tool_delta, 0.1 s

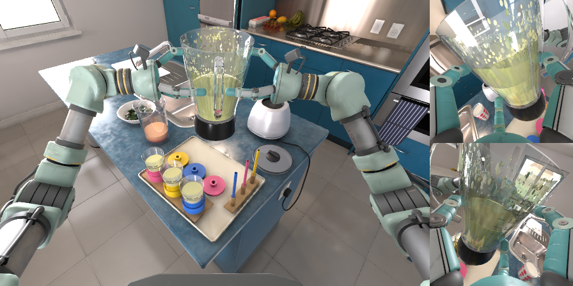R 55 236 483, -97 1 26, 26 10 96, 122, tips 0 -80 145, 50 44 145, -48 37 146. L -47 236 485, 98 6 21, 21 -8 -97, 120, tips 0 80 145, 46 -44 146, -50 -36 146. Base. Head 0 43. Camera 643, 0 69 73, 100 0 0

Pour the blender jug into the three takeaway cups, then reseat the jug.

R503495509503501500485t500513503i501485502m505488501 L506506510497501499485t500488503i504515502m506511501 B508444554
